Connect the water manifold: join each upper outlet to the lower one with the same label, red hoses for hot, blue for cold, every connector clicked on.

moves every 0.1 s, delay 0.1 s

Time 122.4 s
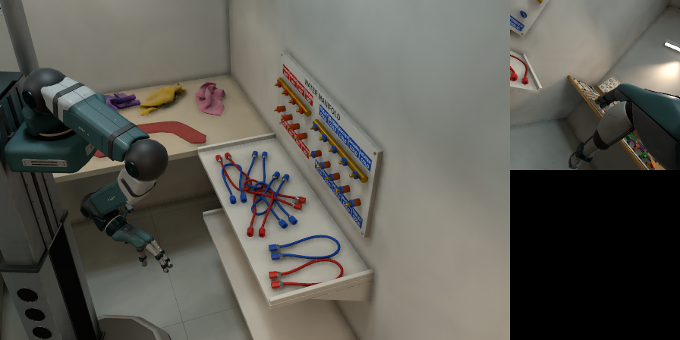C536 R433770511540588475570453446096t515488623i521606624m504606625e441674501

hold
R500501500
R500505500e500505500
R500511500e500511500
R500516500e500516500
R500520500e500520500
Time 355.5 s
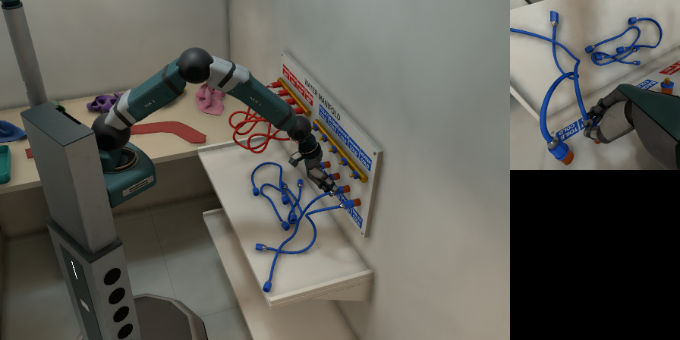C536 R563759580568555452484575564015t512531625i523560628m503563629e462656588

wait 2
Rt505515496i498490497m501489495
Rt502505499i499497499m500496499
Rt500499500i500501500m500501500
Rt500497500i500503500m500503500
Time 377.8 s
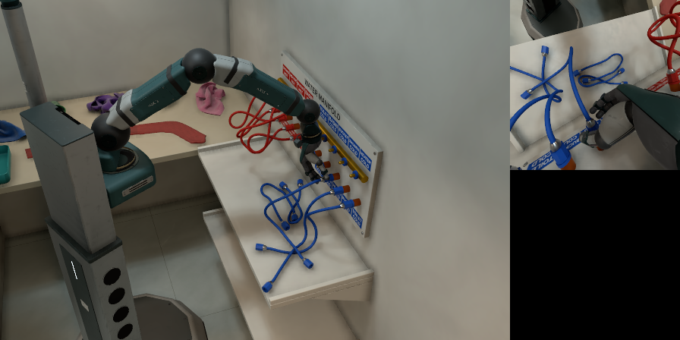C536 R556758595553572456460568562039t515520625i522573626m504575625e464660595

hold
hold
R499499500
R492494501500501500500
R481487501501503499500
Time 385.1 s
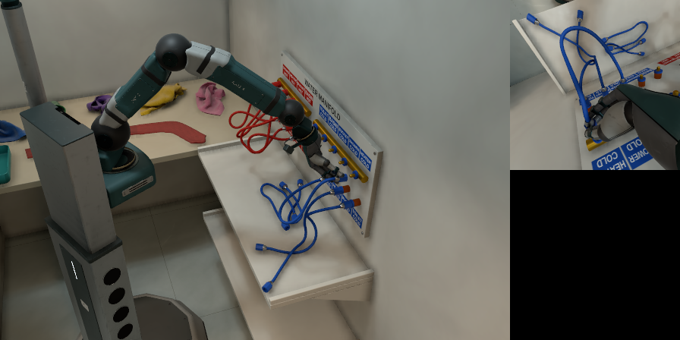C536 R562732561575542449494581558016t509531626i522560627m504564630e449644582

hold
hold
R501500500498498497500
R503501500496496493500
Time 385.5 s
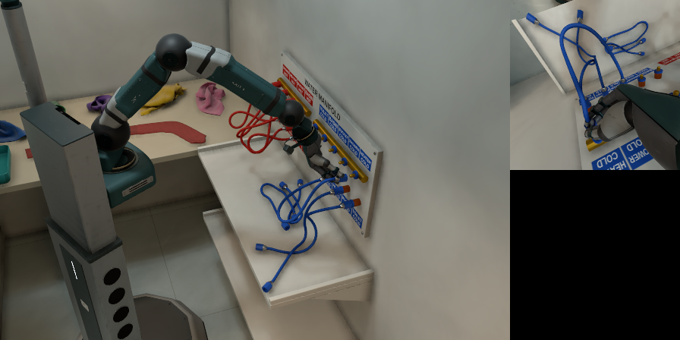C536 R562732561575541449495581558016t509531626i522560627m504564630e449644582

R504501501496495492500
R504501501496496493500
R506501502497497495500
R507501503499499498500
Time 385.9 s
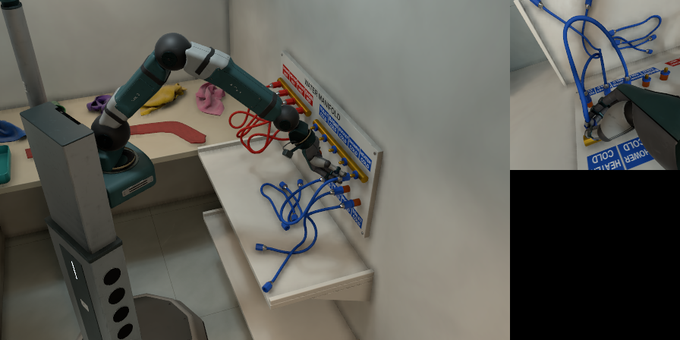C536 R564732561582530452500585553016t509531626i522560627m504564630e449644582

R507500503
R506500502
R504499501500500500500
hold
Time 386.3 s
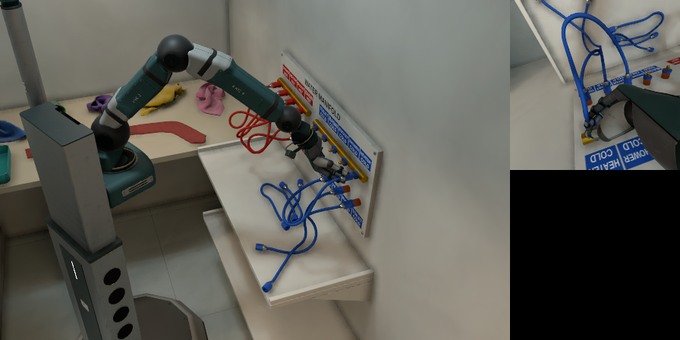C536 R567732562583530452500585553016t509531626i522560627m504564630e450645582

hold
Rt511518495i498489496m500488493
Rt515526491i498488496m500487493
Rt517534487
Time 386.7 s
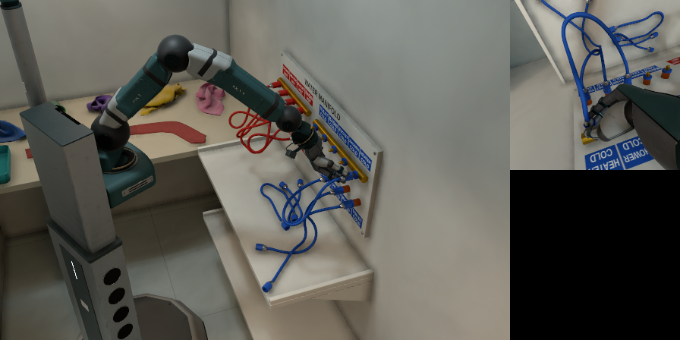C536 R567732562583530452500585553017t514531626i522561627m504563629e450645582

Rt512538483m501490495
R500498499t504538483i499483495m501492496
Rt495538480i499479494m501493496
Rt487537479m500494496
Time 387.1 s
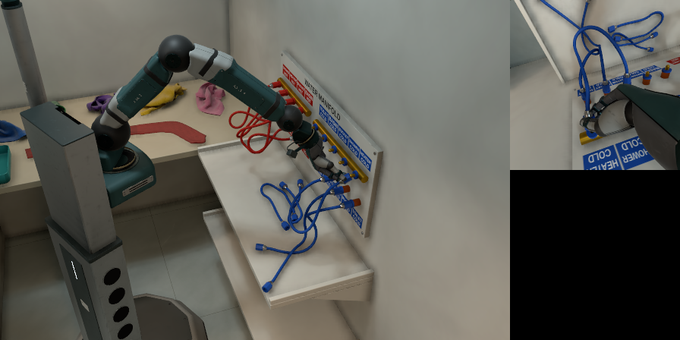C536 R567732563583530452500585553011t527542624i521572629m503562627e450645582

hold
Rt490497501
Rt488494501m502487495
Rt486492500i498476494m502486494
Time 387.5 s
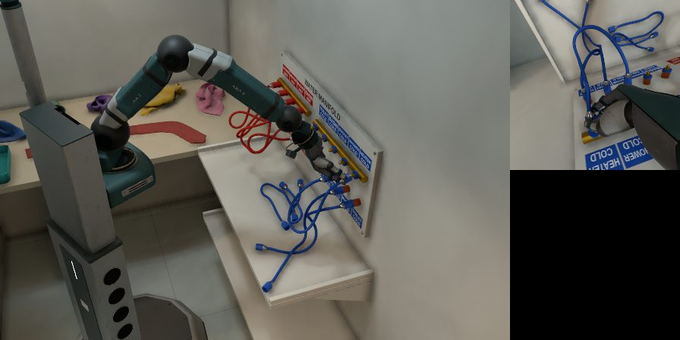C536 R567732562583529452500585553014t518539625i522569628m502566627e450645582

Rt487503497i498485496
Rt494516494i499492498m501492495
Rt506527491i500497499m501490494
Rt515535489i499498499m501489494
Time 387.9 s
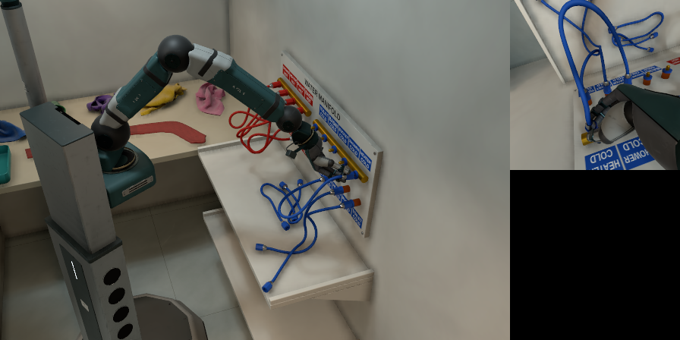C536 R567732562583530452500585553015t504530625i521557626m502561625e450645582

Rt512511499
Rt517517497i498492497
Rt517521494i499488496m502487493
R500499499499499500500t517529491m502489494
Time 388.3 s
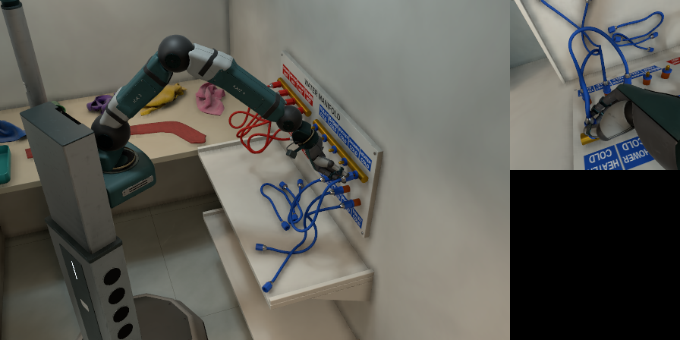C536 R567732563583530452500585553014t515534626i521564627m501562624e450645582

R500499497497497502500t515533487i499488496m502490494
R500500497495495503500t512537483i499486496
R503501498497496504500t509534485m502490495
R506501499498497505500
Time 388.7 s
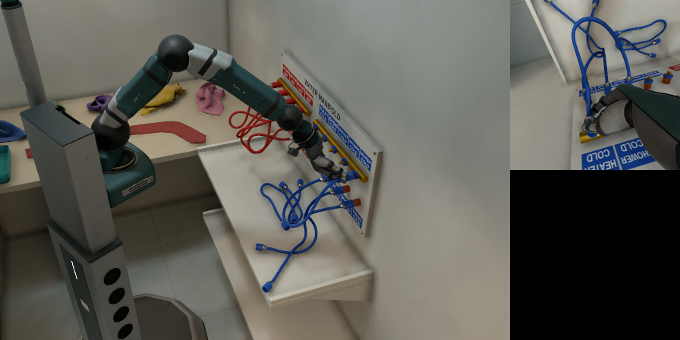C536 R567731563585530456495588548013t519538626i521567628m501564624e450645582

R509500500498496508500
R512499500497495510500
R515499500498495510500
R516500500499496507500t491502497
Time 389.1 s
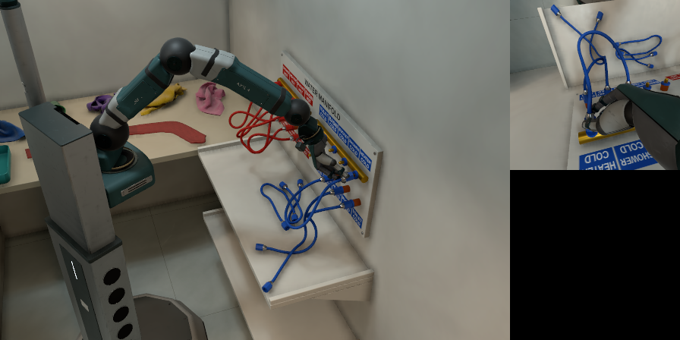C536 R568730563583539460480588544011t522541625i522569628m500564624e453647582

R515502500499498503500t485501495m502489495
Rt478499494
Rt478505491
Rt483513492
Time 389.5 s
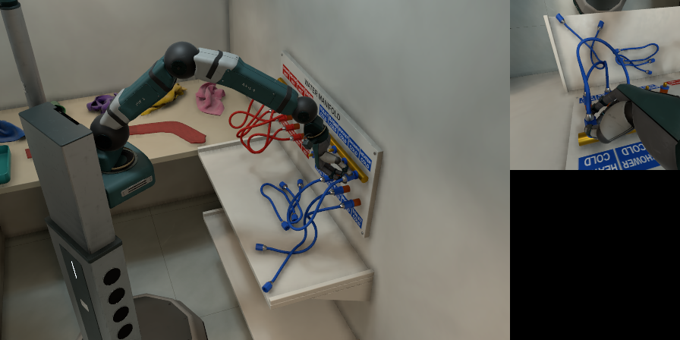C536 R569731562581544462473587543014t510534623i522566627m500561622e455650582

Rt496514495i498488497m502491496
hold
Rt518506501m502492496
Rm502491495
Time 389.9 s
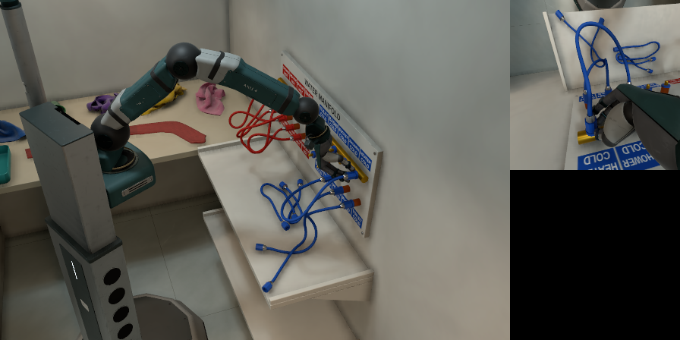C536 R571731563582543462474587542007t496539619i521562627m500560621e456650582

R505497499t517505501m502491495
Rt515507500i499487496m502492495
Rt513507499i499486496m502493495
R500501499500500500500t512508498
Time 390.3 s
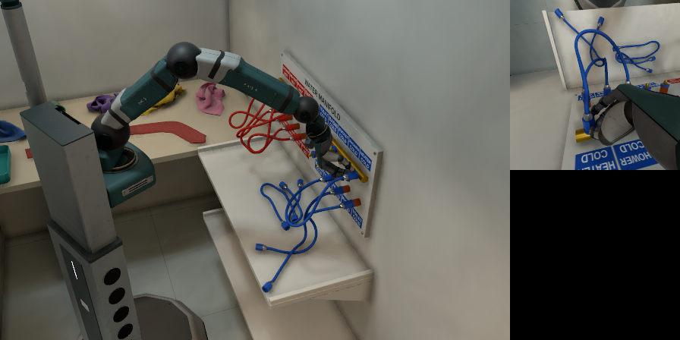C536 R571731564582543462474587542009t506537621i521564627m501557619e456650582

Rt510509498
Rt509511497m502495496
Rt509512497i499486496
Rt508513496
R501500497
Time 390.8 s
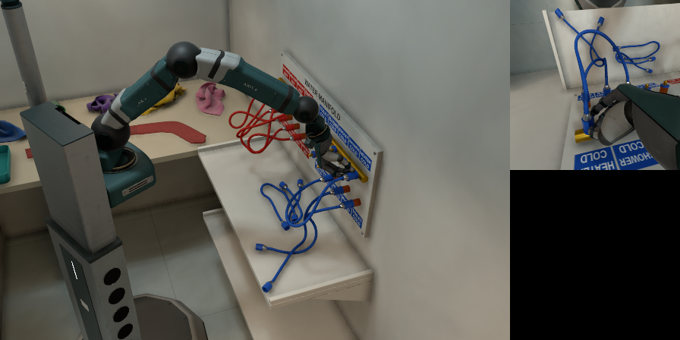C536 R571731564582542462474587542005t506536622i521563627m503549613e455650582

R500501496501502498500
R496503493502505493500
R492504492503507489500
R491505492503507489500
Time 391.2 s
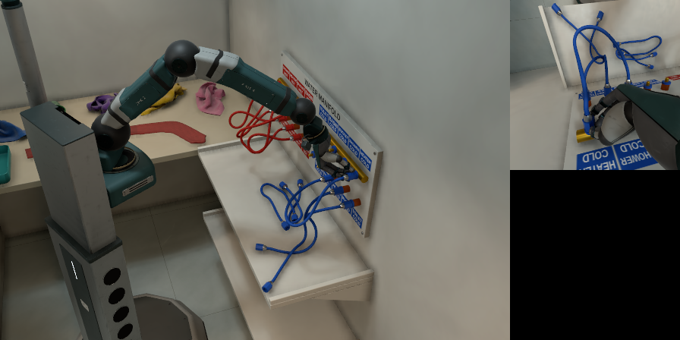C536 R570731564584537460482588544005t505537621i520563627m504549613e454649582

R492504493503506492500t516511497
Rt520510498
R495503494
Rt520510497
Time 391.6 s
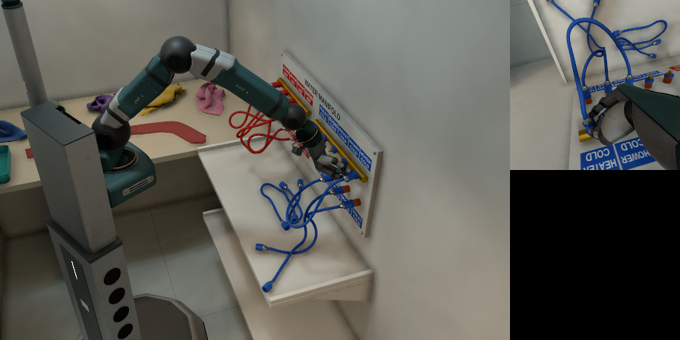C536 R569731563585530456494588548005t507537622i520563627m504549613e451646582

Rt520511497
hold
hold
hold
